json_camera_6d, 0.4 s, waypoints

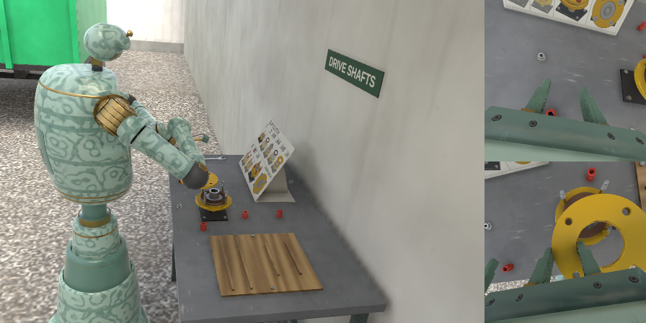R -188 42 1654, 28 83 48, 24 42 -87, 40. L -244 5 1863, 62 66 41, 15 41 -90, 49. Base. Camera 890, 10 -91 -40
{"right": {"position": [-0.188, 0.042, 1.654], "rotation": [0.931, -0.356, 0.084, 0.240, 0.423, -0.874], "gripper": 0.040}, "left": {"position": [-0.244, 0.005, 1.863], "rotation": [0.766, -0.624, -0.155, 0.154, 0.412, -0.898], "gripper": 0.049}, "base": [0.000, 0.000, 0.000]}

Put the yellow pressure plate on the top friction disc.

{"right": {"position": [-0.130, 0.053, 1.677], "rotation": [0.924, -0.368, 0.102, 0.255, 0.396, -0.882], "gripper": 0.000}, "left": {"position": [-0.244, 0.005, 1.863], "rotation": [0.766, -0.624, -0.155, 0.154, 0.412, -0.898], "gripper": 0.049}, "base": [0.000, 0.000, 0.000]}
